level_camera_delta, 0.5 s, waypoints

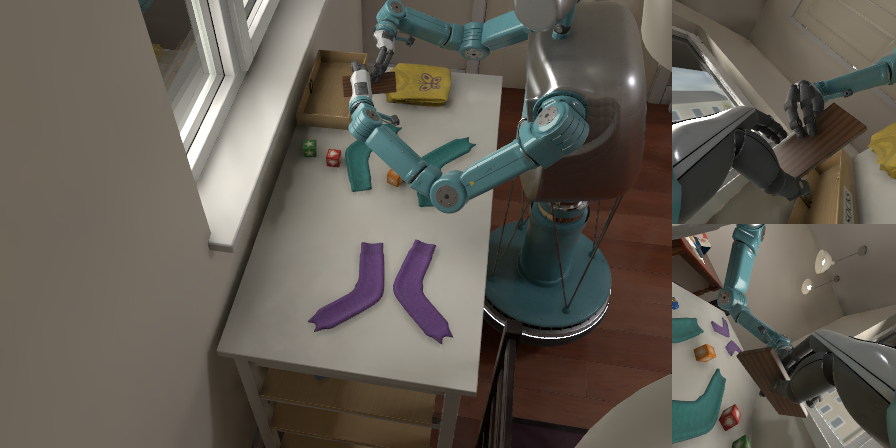R 41 1233 1563, -40 67 -63, 10 -64 -76, 5, tips 15 37 124, 21 56 126, 4 58 125. L -4 1236 1538, -9 64 76, 7 77 -64, 72, tips 15 -3 124, 21 -90 125, 4 -90 125. Base. Camera 1423, -4 77 64, 100 6 0

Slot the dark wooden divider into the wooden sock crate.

R496502505503502500495t502517493i499487495m500494497 L503482479499499500501t500500500i500500500m500500500 B500500500
